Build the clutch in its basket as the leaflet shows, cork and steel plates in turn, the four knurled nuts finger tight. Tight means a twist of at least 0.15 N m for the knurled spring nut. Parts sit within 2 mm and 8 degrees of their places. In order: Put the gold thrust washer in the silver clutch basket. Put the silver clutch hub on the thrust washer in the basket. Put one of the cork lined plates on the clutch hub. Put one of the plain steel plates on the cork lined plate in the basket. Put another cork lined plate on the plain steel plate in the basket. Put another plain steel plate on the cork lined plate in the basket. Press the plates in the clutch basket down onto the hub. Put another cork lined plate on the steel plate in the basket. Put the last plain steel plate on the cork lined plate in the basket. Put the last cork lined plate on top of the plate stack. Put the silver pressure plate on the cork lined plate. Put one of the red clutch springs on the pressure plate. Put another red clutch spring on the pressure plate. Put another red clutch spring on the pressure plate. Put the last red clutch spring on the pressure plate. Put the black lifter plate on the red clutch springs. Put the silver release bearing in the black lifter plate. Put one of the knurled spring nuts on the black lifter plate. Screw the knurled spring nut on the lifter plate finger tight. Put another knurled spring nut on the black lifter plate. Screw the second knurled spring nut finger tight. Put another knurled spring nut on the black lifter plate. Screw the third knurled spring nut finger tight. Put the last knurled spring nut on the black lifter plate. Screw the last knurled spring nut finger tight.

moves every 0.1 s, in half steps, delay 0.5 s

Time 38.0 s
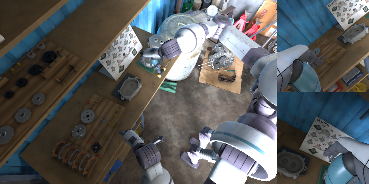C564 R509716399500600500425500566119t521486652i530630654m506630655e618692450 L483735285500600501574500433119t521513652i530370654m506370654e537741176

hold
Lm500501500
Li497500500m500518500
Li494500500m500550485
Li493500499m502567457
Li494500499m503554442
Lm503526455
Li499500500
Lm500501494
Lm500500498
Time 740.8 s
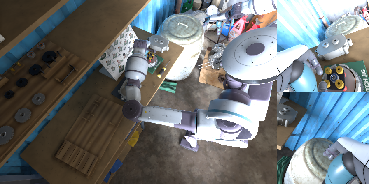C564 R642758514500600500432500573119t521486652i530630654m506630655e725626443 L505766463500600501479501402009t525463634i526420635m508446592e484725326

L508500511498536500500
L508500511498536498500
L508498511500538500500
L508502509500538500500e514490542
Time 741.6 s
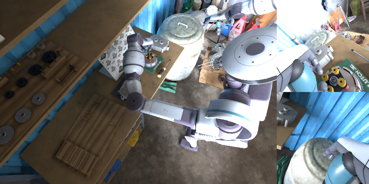C564 R642758514500600500432500573119t521486652i530630654m506630655e725626443 L508766467501600501432501427009t525463634i526420635m508446593e488726338

L505506507498528500500
L505512505498520500500
L505512503498512500500
hold
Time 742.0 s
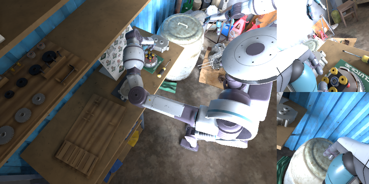C564 R642758514500600500432500573119t521486652i530630654m506630655e725626443 L510766469501600501415501448009t525463634i526420635m508446593e492725347

hold
hold
hold
L498510500
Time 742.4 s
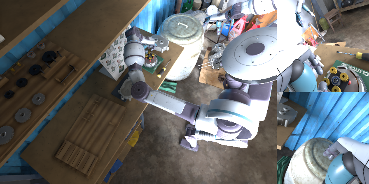C564 R642758514500600500432500573119t521486652i530630654m506630655e725626443 L511768471501600501407501464009t525463634i526420635m508446593e496724355

L498520502
L500526502
L500522500
L500514500
hold
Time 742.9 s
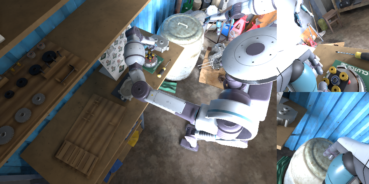C564 R642758514500600500432500573119t521486652i530630654m506630655e725626443 L511768471501600500406501465009t525463634i526420635m508446593e496724356

L500500500
hold
Lt500499499i500501500
Lt499495499i500505500
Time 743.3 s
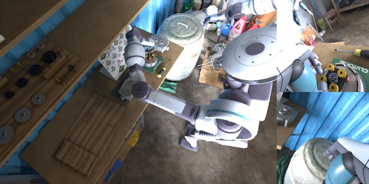C564 R642758514500600500432500573119t521486652i530630654m506630655e725626443 L511772471501600500406501465009t525463634i526420635m508446593e497727356

Lt499495500
Li501505500
Lt500499499i500502499
Lt501493496i501508496m500500497
Lt502486492i502514492m500501496
Lt502485492i503515491
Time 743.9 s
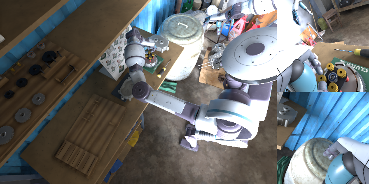C564 R642758514500600500432500573119t521486652i530630654m506630655e725626443 L511773471501600500406501465006t524461633i526423635m508446593e497727356

L500500500500502500500t502484493i503517492m500500496
L500500500500516500500m500500496e503480516
L502500500500534500500m500500496e508456533
L502502500500542500500i503517491m500500496e512442545
L502502502500542500500e518446543
L500502500500526500500m501500496
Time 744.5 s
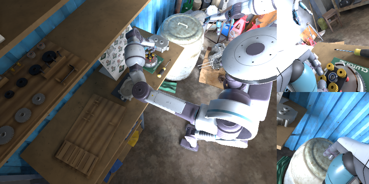C564 R642758514500600500432500573119t521486652i530630654m506630655e725626443 L511773471501600500406501465003t524459632i527425635m508446590e497727356

hold
L500502498500502500500m500499497
hold
L500502500500504500500
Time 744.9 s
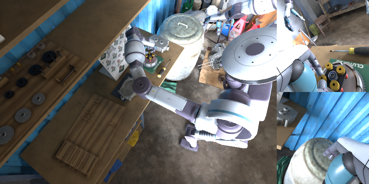C564 R642758514500600500432500573119t521486652i530630654m506630655e725626443 L511773471501600500401501483003t526459633i526425636m508446585e499720362

L502502500500518500500m500499498
L502502498500532500500
L502502498500526500500
L500502500498512500500
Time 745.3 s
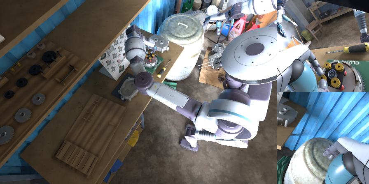C564 R642758514500600500432500573119t521486652i530630654m506630655e725625443 L511773471501600500400501494003t527459633i526425636m509446581e500716365

L500502498
hold
Lt497487494i502513493
Lt499496498i501505498
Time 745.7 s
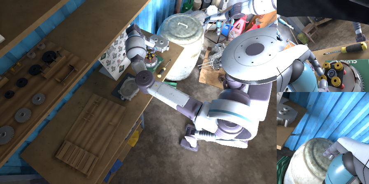C564 R642758514500600500432500573119t521486652i530630654m506630655e725625443 L511773471501600501400501505004t528459633i526425636m509445578e503715369

Lt500501500i500500501
Li500499500
Lt500501500
Lt500501500i500499499
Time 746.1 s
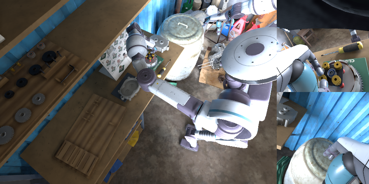C564 R642758514500600500432500573119t521486652i530630654m506630655e725625443 L512773471501600500400501510004t528459633i526425636m509445578e504715371

Lt500503500i500498499
Lt500504500i499497499
Lt500503500
Lt500501500m500500502
L500498500t498499500m500501507e498490500
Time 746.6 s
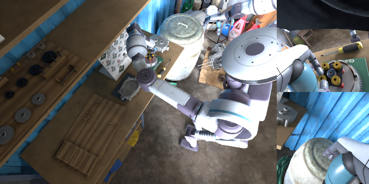C564 R642758514500600500432500573119t521486652i530630654m506630655e725625443 L512773471501600500401501510006t528461633i526423636m509445578e504715371

L500484500t497499500m500500508e496474499
L500468500t497499500i500501500m500500507e493464497
L501464496500496500500t498500500m500500507e486466490
L502472489500492500500m500501506
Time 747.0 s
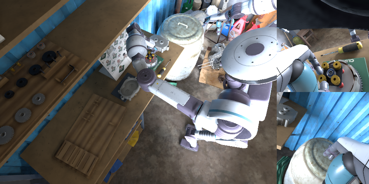C564 R642758514500600500432500573119t521486652i530630654m506630655e725625443 L511773471501600500401501511011t528464633i526420635m509445578e504715371

L500484480502482500500t499500500
L501494469502472500500m500500503e456520435
L499500462500466498500e453524421
L501500461500462498500
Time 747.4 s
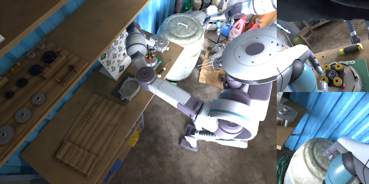C564 R642758514500600500432500573119t521486652i530630654m506630655e725626443 L511769471500600500401500510010t525463633i526420635m509445587e503710370

L503500461500464498500
L503502463502466498500
L503508473502474498500
L501514482500484498500
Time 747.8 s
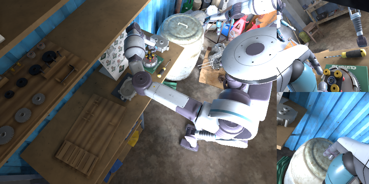C564 R642758514500600500432500573119t521486652i530630654m506630655e725625443 L512766466500600500400500495009t524463633i526420635m509446592e497709362

L501512494500494498500
hold
L500500500
hold
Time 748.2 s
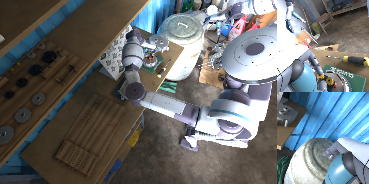C564 R642758514500600500432500573119t521486652i530630654m506630655e725625443 L512766459500600500404500473010t524463633i526420635m509446593e488712346

L500502498
L500510500
L500520500e500502500
L502526500
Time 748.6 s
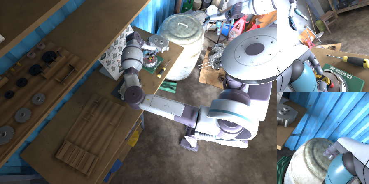C564 R642758514500600500432500573119t521486652i530630654m506630655e725626443 L512768457501600500406501466010t524463633i526420635m509446593e487714341

L500522500
L500514498
hold
hold
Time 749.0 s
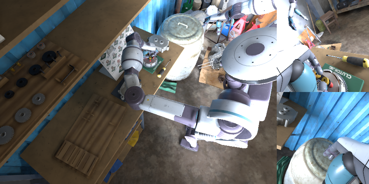C564 R642758514500600500432500573119t521486652i530630654m506630655e725625443 L513769457501600500406501466010t524463633i526420635m509446593e487714341

hold
Lt500499500i500502500
Lt500496500i501505500
hold
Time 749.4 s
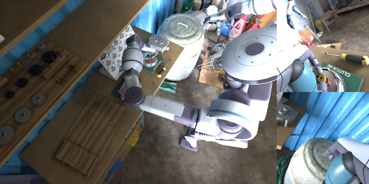C564 R642758514500600500432500573119t521486652i530630654m506630655e725625443 L513773457501600500406501466010t524463633i526420635m509446593e487716341

Lt500496500i500500499
L500500500t500502500i500501500
Lt500495497i501507497m500500498
Lt501489494i502514494m500501496
Lt502484492i503517491
L500500500500502500500m500500496
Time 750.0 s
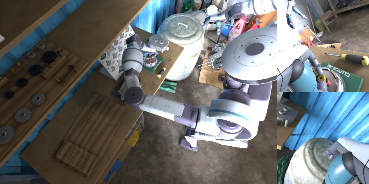C564 R642758514500600500432500573119t521486652i530630654m506630655e725625443 L513773457501600500406501466006t524461633i527423636m509446593e487716341

L500500500500516500500t502484493i503517491m500500496
L500500500500530500500m500500496
L500500500500538500500m500500496
L502500500500538500500m500500496
L502500500500526502500
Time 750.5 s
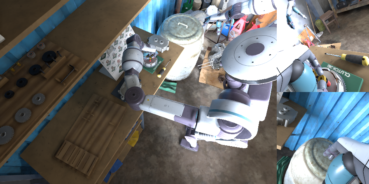C564 R642758514500600500432500573119t521486652i530630654m506630655e725625443 L513773457501600500406501466004t524459632i527425635m509446590e487716341

Lm500500496e504490513
L500502498498502500500
hold
Lm500498498
